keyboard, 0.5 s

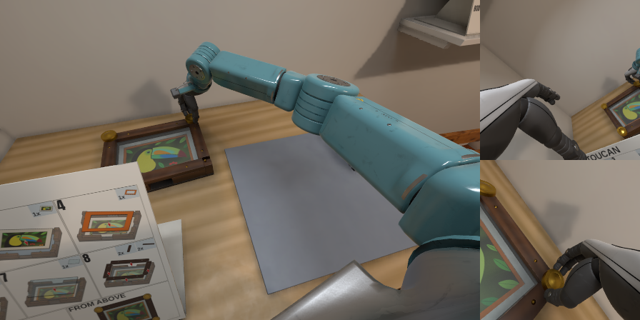R -160 394 536, -3 100 -5, -59 2 81, 36, tips 16 20 124, 24 72 125, 7 72 125. L -297 -24 77, -15 95 27, 44 31 -84, 96, tips 15 12 123, 21 -106 124, 4 -106 125. Base. Head -28 49. Camera 459, 0 75 66, 100 0 0

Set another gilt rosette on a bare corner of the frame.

R> z9 thumb 0 -17 2 index 1 11 1 middle 0 11 1
